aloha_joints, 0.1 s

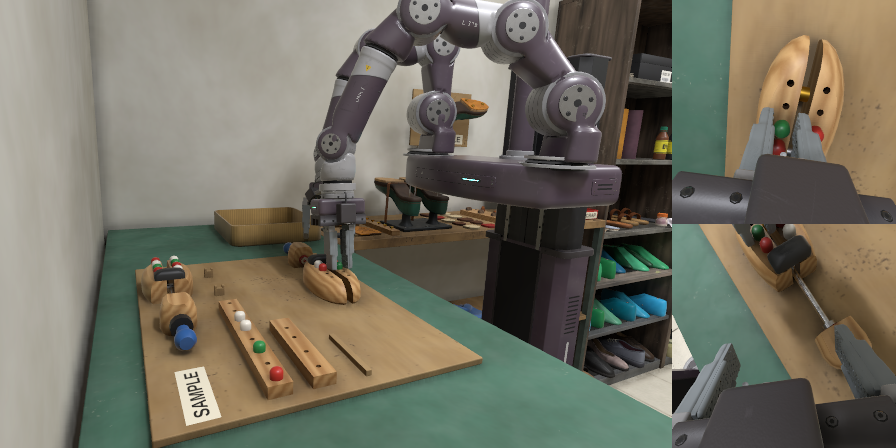R joints 19 -1 85 82 77 41 -157, 363 -141 87, 25 59 -77, 92 -39 -1, 94. L joints -30 40 28 87 -14 29 132, 414 16 64, 0 14 -99, 100 -2 0, 21. Torso joints 787. Base. Camera 778 733 298, -43 -88 -19, -90 44 3
[-0.521, 0.699, 0.493, 1.522, -0.249, 0.507, 2.297, 0.23, 0.324, -0.023, 1.477, 1.429, 1.338, 0.716, -2.733, 1.00, 0.787, 0.000, 0.000, 0.000]

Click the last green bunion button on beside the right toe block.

[-0.520, 0.689, 0.492, 1.530, -0.245, 0.506, 2.291, 0.31, 0.324, -0.022, 1.477, 1.428, 1.338, 0.716, -2.733, 1.00, 0.787, 0.000, 0.000, 0.000]
